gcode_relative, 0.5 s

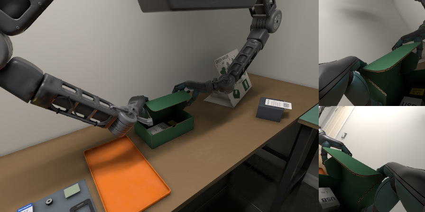R 171 -80 140, 39 52 -76, 60 49 63, 58, tips 15 9 124, 24 83 125, 6 81 125, -10 40 66. L 162 113 140, 42 -49 -76, -65 43 -63, 59, tips 15 -8 124, 24 -83 125, 6 -81 125, -10 -40 66. Base. Camera -444 401 513, 76 -45 -46, -53 -85 -4

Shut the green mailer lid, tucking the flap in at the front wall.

T1 G91 G1 X-7.0 Y2.4 Z-12.4 A-1.0 B-3.7 C4.8 S48.0
T1 M100 (thumb) -1.3 9.4 -0.2
T1 M100 (index) -0.2 -2.5 -0.4
T1 M100 (middle) 0.0 -3.4 -1.1
T1 M100 (ring) 0.0 -0.1 -1.7
T2 G91 G1 X-7.5 Y-2.4 Z-12.4 A1.5 B-3.8 C-4.9 S41.7
T2 M100 (thumb) -0.6 -14.0 -0.6
T2 M100 (index) -0.2 6.1 -0.1
T2 M100 (middle) 0.0 5.3 -1.0
T2 M100 (ring) 0.0 0.0 -3.1
